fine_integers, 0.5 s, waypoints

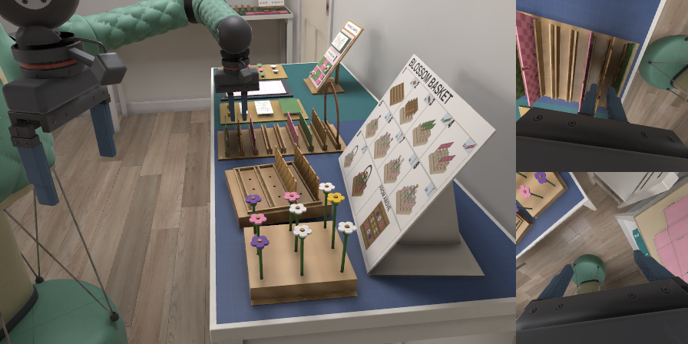R 645 -361 267, 0 0 -100, 0 -100 0, 110. L 638 278 85, 0 0 -100, -94 -35 0, 19. Camera 985 -756 516, -24 84 -48, 96 26 -3
64503,-36109,26681,-31403,-11,30,11000,63805,27764,8463,25795,-17892,14,1936

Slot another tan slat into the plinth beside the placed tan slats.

64536,-36092,26673,-31393,-15,30,11000,63824,27803,5449,25793,-17892,25,1936
